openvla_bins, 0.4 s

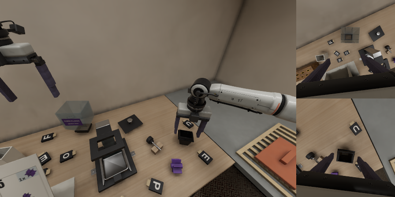R 193 170 572, 0 81 59, 98 12 -17, 97. L -405 -11 407, 0 80 60, 98 -11 15, 128. Base. Camera 560, 0 -80 -59

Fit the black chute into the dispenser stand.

128 134 132 128 128 128 113 128 128 128 128 128 128 255 128 128 128
